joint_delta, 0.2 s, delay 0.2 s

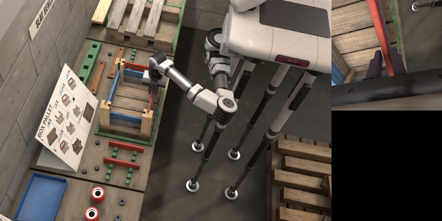R joints -105 96 80 138 79 93 55, 499 179 204, 0 0 -100, -100 0 0, 20. Torso joints 682. Base. Camera 413 1268 1583, 0 -59 -81, -98 -17 12

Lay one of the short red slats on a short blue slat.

R499513469493468512501501 B500500500
